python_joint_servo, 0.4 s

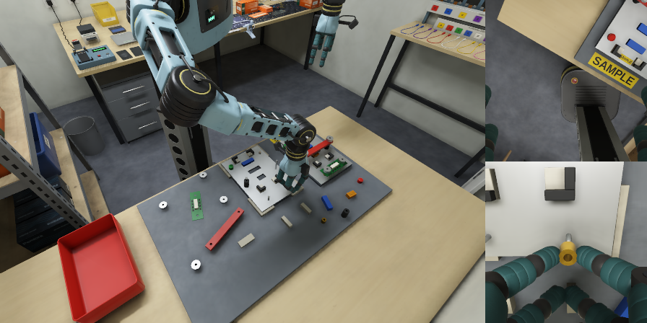R joints 66 43 -100 83 68 -62 -11, 492 -242 73, 7 -5 -100, 51 86 -1, 10, tips 18 -11 131, 19 15 131, -19 5 131, -19 -8 131. L joints 96 52 -97 113 -87 87 -29, 436 183 315, 0 0 -100, 0 -100 0, 112, tips 19 66 131, 19 -66 131, -19 -66 131, -19 66 131. Torso joints 867. Base. Camera 550 -733 716, -29 60 -75, 91 42 -1
right.servo_j([1.152, 0.747, -1.744, 1.448, 1.193, -1.076, -0.195])
right.gripper.move(0.010)
right.move_thumb(0.018, -0.011, 0.131)
right.move_index(0.019, 0.015, 0.131)
right.move_middle(-0.019, 0.005, 0.131)
right.move_ring(-0.019, -0.008, 0.131)
left.servo_j([1.676, 0.907, -1.687, 1.976, -1.526, 1.514, -0.506])
left.gripper.move(0.112)
left.move_thumb(0.019, 0.066, 0.131)
left.move_index(0.019, -0.066, 0.131)
left.move_middle(-0.019, -0.066, 0.131)
left.move_ring(-0.019, 0.066, 0.131)
torso.move(0.867)
base.move(0.000, 0.000, 0.000)

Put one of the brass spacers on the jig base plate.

right.servo_j([1.140, 0.740, -1.742, 1.428, 1.200, -1.062, -0.208])
right.gripper.move(0.000)
right.move_thumb(0.018, -0.008, 0.130)
right.move_index(0.019, 0.010, 0.129)
right.move_middle(-0.019, 0.000, 0.128)
right.move_ring(-0.019, -0.003, 0.129)
